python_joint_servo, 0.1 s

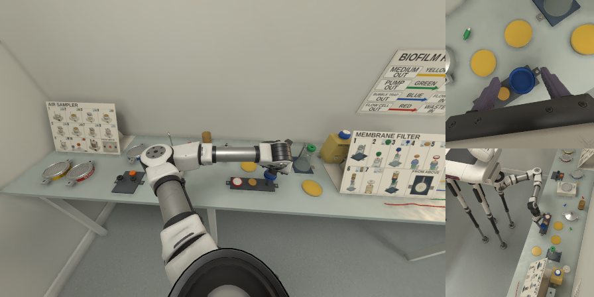R joints -42 89 90 127 120 78 -67, 702 -181 132, 48 -18 -86, -36 -93 -1, 74. Torso joints 629. Base. Camera 253 7 647, 74 6 -67, 8 -100 0
arm.servo_j([-0.733, 1.549, 1.576, 2.223, 2.086, 1.361, -1.169])
arm.gripper.move(0.074)
torso.move(0.629)
base.move(0.000, 0.000, 0.000)

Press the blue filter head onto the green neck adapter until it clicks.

arm.servo_j([-0.731, 1.549, 1.579, 2.221, 2.087, 1.361, -1.169])
